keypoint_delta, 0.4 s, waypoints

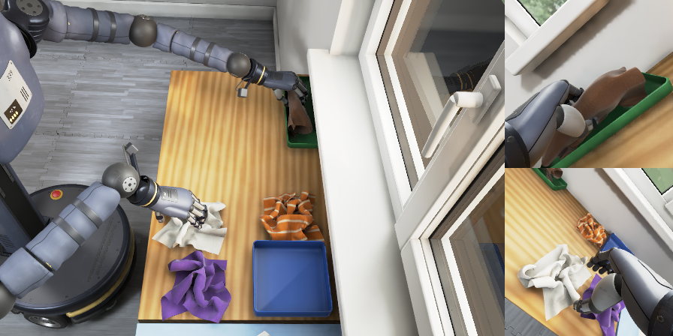R -125 972 564, 0 100 0, 98 0 18, 70, tips 15 4 125, 21 89 126, 4 89 125, -12 90 121, -27 91 108. L 195 1041 1022, 52 85 -8, -84 53 14, 15, tips 17 -33 124, 21 -64 125, 4 -61 124, -13 -61 122, -28 -62 110. Base. Camera 1846, 4 80 59, 100 -5 0

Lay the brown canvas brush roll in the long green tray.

R500500500495500499504500501t500500500i500500500m500500500r500500500l500500500 L505500500505497498481513502t500489497i500506499m500500500r500501500l500501500
